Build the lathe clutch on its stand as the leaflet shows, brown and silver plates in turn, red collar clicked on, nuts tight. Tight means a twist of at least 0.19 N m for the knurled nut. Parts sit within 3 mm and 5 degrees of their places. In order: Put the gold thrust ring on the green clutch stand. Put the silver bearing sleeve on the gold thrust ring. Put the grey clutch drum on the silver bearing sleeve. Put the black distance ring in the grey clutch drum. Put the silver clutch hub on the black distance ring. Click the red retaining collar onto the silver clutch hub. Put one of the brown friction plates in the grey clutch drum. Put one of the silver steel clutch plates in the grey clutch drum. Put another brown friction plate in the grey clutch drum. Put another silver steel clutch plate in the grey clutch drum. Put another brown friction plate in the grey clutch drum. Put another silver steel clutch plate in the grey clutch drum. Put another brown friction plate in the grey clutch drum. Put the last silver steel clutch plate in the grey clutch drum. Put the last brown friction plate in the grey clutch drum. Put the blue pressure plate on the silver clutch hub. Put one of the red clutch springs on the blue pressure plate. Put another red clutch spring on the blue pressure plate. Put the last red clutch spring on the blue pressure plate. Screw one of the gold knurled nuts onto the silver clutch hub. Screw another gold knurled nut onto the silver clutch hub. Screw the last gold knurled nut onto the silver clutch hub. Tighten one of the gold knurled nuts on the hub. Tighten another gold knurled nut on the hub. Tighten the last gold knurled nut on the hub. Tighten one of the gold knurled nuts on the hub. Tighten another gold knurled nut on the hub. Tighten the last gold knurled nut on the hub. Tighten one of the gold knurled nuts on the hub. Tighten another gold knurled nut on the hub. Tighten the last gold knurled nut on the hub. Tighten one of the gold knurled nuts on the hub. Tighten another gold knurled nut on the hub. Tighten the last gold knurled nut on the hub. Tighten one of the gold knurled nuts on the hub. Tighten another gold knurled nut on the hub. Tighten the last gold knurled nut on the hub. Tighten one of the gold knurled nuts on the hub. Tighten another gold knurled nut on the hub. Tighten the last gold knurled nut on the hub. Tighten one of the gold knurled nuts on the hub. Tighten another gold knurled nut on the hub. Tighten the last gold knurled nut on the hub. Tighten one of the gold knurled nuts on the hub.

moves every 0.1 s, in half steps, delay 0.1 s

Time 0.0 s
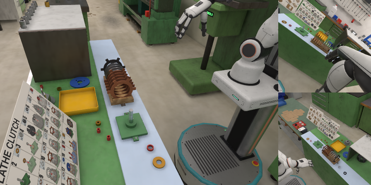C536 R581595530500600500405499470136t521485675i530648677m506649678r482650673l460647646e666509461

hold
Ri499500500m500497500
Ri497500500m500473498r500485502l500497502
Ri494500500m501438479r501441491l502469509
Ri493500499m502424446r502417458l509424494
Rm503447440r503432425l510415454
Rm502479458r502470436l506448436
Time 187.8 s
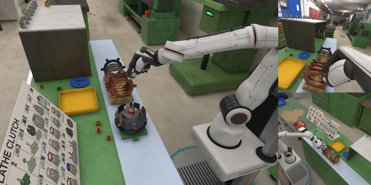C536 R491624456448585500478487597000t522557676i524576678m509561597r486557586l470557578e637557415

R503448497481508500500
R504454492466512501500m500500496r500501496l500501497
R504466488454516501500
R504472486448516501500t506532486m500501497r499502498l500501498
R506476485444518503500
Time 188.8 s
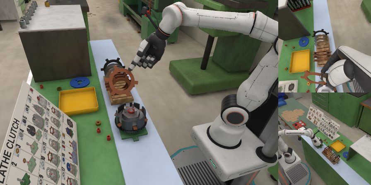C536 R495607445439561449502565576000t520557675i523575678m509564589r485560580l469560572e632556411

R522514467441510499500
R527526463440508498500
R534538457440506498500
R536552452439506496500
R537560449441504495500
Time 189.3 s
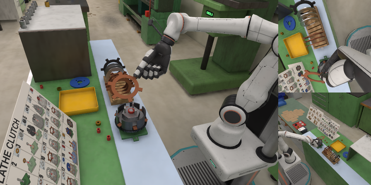C536 R501612433434527430508595530000t520557676i523575678m509564589r485560580l469560572e630556408

R536568452446504496500
R532570459456502496500
R522570473471500495500t507533486i506467484r500501499
R513564487486500496500
R506554494495500498500
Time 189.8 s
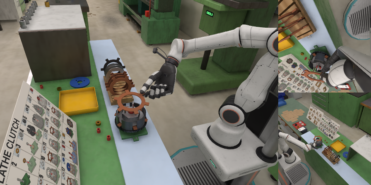C536 R508628423432501427511599491000t521557676i524575678m509564589r485561579l469560572e626556408

R503544497
R502532499501500497500
R503518501
Rt507534485i505468484
R500502500
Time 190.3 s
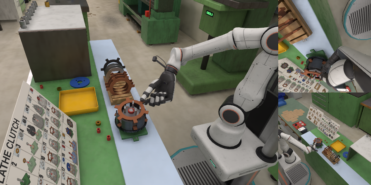C536 R509637422432501427513599490000t521556676i525574678m509564589r486561579l469560572e622555411

hold
hold
R500500500494500502500
R500502500489502504500
R500504500489502504500
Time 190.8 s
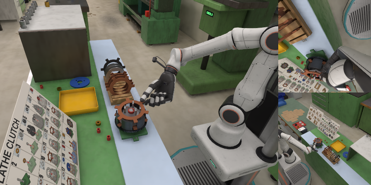C536 R509637422432499427512598487000t521556676i524574678m509564589r486561579l469560572e622555412

R502502499489502506500
Rt508534485
hold
hold
R500502500498500501500
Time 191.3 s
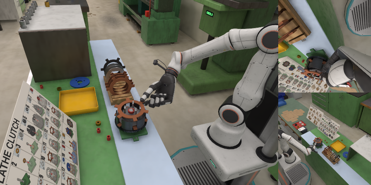C536 R509638422431493428509598482000t521556676i524574678m509564589r486561579l469560572e620555413

R498506501
R498510501
R499510498
R502508499
R500506500500500500500
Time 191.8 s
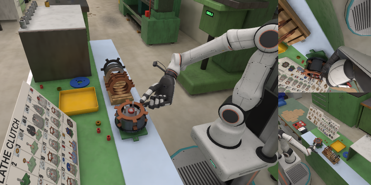C536 R508640422431492428509598481000t521556676i524574678m509564589r486561579l469560572e618555415

R502504499t509534485i506469485
R501502497
R499502498
R497502499
R498502501
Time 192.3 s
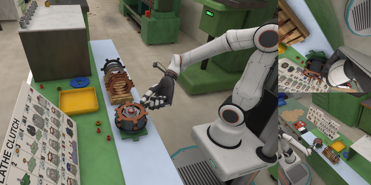C536 R508641422431493428509598481000t522556676i523574678m509564589r486561579l469560572e618555415

R499502503
R499502504
R501502504
R503502501
R504502499
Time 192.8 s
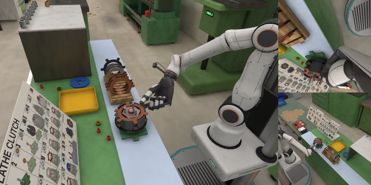C536 R508642422431493428509598481000t522556676i523574678m509564589r486561579l469560572e617555416

R504502499
R501502497
R498506501500496500500
R495510504500494500500
hold
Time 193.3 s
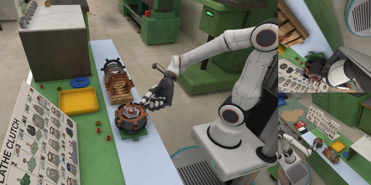C536 R508643422432493427510598482000t522556676i523574678m509564589r486561579l469560572e616555417

hold
R500500500
hold
Rt507527489i504477490
R503500501t502509497i501492497
